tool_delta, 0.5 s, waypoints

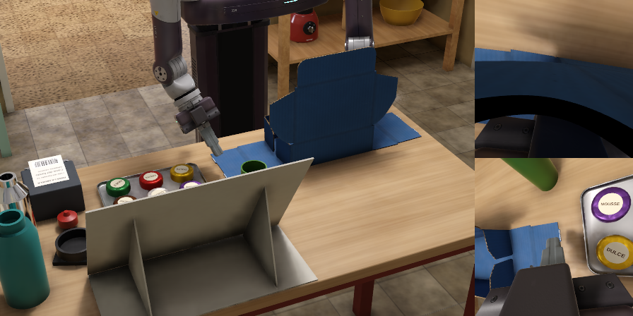R -65 895 1434, 48 81 -34, -86 34 -39, 0. L 307 937 1577, 8 98 -20, -93 0 -36, 6. Base. Camera 963, -1 54 84, 100 2 0

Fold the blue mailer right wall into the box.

R485508525501500500500 L498500506500498501494 B500500500
